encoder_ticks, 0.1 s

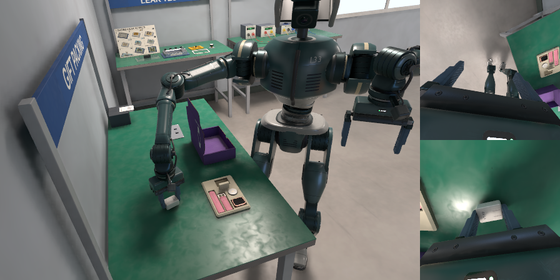R joints 84 44 -111 67 -84 66 -34, 544 -350 23, -1 -1 -100, 83 -56 0, 49. L joints 115 48 -98 98 108 -98 50, 456 229 318, 0 0 -100, 0 -100 0, 110. Torso joints 411. Base. Camera 1142 85 718, -78 -34 -53, -37 93 -6
3006,2549,782,2805,1094,2797,1659,49,3360,2593,929,3166,3279,934,2622,110,411,0,0,2048

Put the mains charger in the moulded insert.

3068,2582,747,2902,1094,2809,1733,47,3363,2592,931,3164,3282,929,2622,110,408,0,0,2048
